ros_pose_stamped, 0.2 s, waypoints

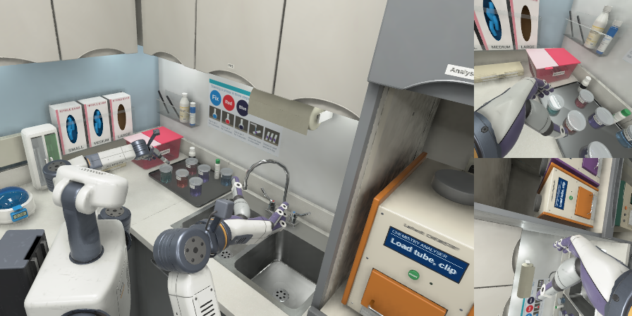R 444 -113 1501, 32 94 16, 87 -22 -43, 96, tips 15 -12 123, 21 106 124, 4 106 125, -13 107 122, -28 104 102. L 189 806 1102, 64 35 -69, 50 -87 2, 85, tips 15 3 124, 21 -97 125, 4 -97 125, -12 -98 122, -28 -98 106. Base. Camera 286 -690 1893, 16 87 -46, 99 -14 8
right_pose: {position: {x: 0.4440, y: -0.1128, z: 1.5011}, orientation: {x: -0.599, y: -0.250, z: -0.503, w: 0.570}}
right_gripper: {position: 0.0960}
right_thumb: {thumb_x: 0.0149, thumb_y: -0.0120, thumb_z: 0.1231}
right_index: {index_x: 0.0211, index_y: 0.1056, index_z: 0.1242}
right_middle: {middle_x: 0.0039, middle_y: 0.1063, middle_z: 0.1253}
right_ring: {ring_x: -0.0126, ring_y: 0.1067, ring_z: 0.1216}
right_little: {little_x: -0.0281, little_y: 0.1044, little_z: 0.1022}
left_pose: {position: {x: 0.1888, y: 0.8061, z: 1.1017}, orientation: {x: -0.886, y: -0.240, z: -0.385, w: 0.094}}
left_gripper: {position: 0.0854}
left_thumb: {thumb_x: 0.0151, thumb_y: 0.0033, thumb_z: 0.1243}
left_index: {index_x: 0.0210, index_y: -0.0968, index_z: 0.1250}
left_middle: {middle_x: 0.0041, middle_y: -0.0974, middle_z: 0.1253}
left_ring: {ring_x: -0.0124, ring_y: -0.0978, ring_z: 0.1216}
left_little: {little_x: -0.0282, little_y: -0.0982, little_z: 0.1055}
base: {forward: 0.0000, left: 0.0000, turn_left: 0.000}

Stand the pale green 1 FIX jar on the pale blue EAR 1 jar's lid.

right_pose: {position: {x: 0.4441, y: -0.1127, z: 1.5011}, orientation: {x: -0.599, y: -0.250, z: -0.503, w: 0.570}}
left_pose: {position: {x: 0.1587, y: 0.8345, z: 1.0726}, orientation: {x: -0.888, y: -0.242, z: -0.379, w: 0.101}}
left_gripper: {position: 0.0858}
left_thumb: {thumb_x: 0.0153, thumb_y: 0.0036, thumb_z: 0.1243}
left_index: {index_x: 0.0209, index_y: -0.0969, index_z: 0.1250}
left_middle: {middle_x: 0.0041, middle_y: -0.0976, middle_z: 0.1253}
left_ring: {ring_x: -0.0125, ring_y: -0.0976, ring_z: 0.1216}
left_little: {little_x: -0.0282, little_y: -0.0981, little_z: 0.1056}
base: {forward: 0.0000, left: -0.0001, turn_left: 0.000}
